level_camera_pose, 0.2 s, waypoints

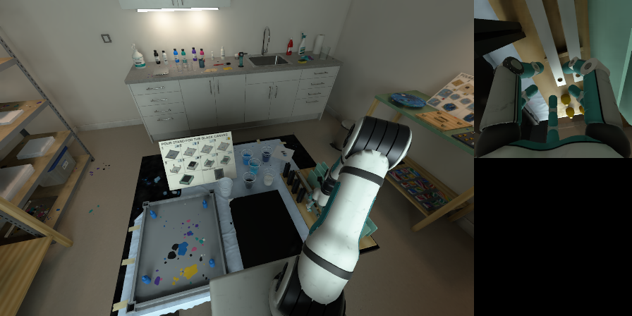R 414 839 492, 0 100 -1, 52 0 -86, 60, tips 0 -38 147, 36 -12 146, 22 31 147, -22 31 147, -36 -11 147. Base. Camera 915, 0 70 72, 100 0 0
R603710373500600499552500414060t500500500i500500500m500500500r500500500l500500500 B500500500

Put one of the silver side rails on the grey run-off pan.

R603712373500600499552500414060
